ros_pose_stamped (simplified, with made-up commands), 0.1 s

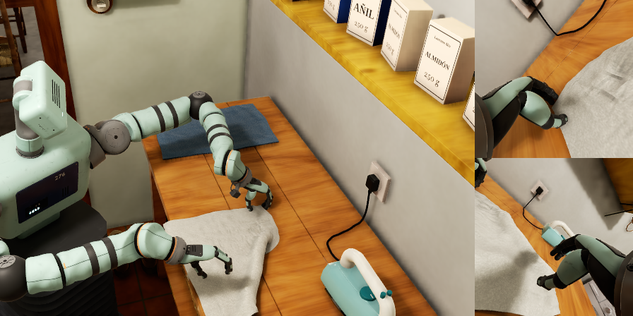R 627 126 953, 26 28 -92, 67 64 38, 46, tips 13 10 105, 18 68 105, 3 69 105. L 506 454 872, 1 -1 -100, -53 -85 0, 32, tips 12 -18 104, 18 -65 106, 4 -61 105. Camera 1198 -520 1924, -50 63 -59, 76 64 4
right_pose: {position: {x: 0.6274, y: 0.1261, z: 0.9527}, orientation: {x: 0.384, y: 0.903, z: 0.182, w: 0.067}}
right_gripper: {position: 0.0461}
right_thumb: {thumb_x: 0.0126, thumb_y: 0.0097, thumb_z: 0.1047}
right_index: {index_x: 0.0176, index_y: 0.0682, index_z: 0.1051}
right_middle: {middle_x: 0.0033, middle_y: 0.0685, middle_z: 0.1053}
left_pose: {position: {x: 0.5056, y: 0.4541, z: 0.8722}, orientation: {x: 0.961, y: -0.277, z: 0.004, w: 0.002}}
left_gripper: {position: 0.0325}
left_thumb: {thumb_x: 0.0123, thumb_y: -0.0180, thumb_z: 0.1038}
left_index: {index_x: 0.0176, index_y: -0.0652, index_z: 0.1056}
left_middle: {middle_x: 0.0037, middle_y: -0.0610, middle_z: 0.1050}

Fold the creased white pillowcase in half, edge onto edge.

right_pose: {position: {x: 0.5848, y: 0.1460, z: 0.9545}, orientation: {x: 0.368, y: 0.915, z: 0.161, w: 0.044}}
right_gripper: {position: 0.0464}
right_thumb: {thumb_x: 0.0129, thumb_y: 0.0094, thumb_z: 0.1044}
right_index: {index_x: 0.0176, index_y: 0.0688, index_z: 0.1053}
right_middle: {middle_x: 0.0034, middle_y: 0.0679, middle_z: 0.1050}
left_pose: {position: {x: 0.5033, y: 0.4512, z: 0.8663}, orientation: {x: 0.961, y: -0.278, z: 0.001, w: 0.004}}
left_gripper: {position: 0.0226}
left_thumb: {thumb_x: 0.0124, thumb_y: -0.0209, thumb_z: 0.1044}
left_index: {index_x: 0.0177, index_y: -0.0531, index_z: 0.1051}
left_middle: {middle_x: 0.0037, middle_y: -0.0565, middle_z: 0.1055}
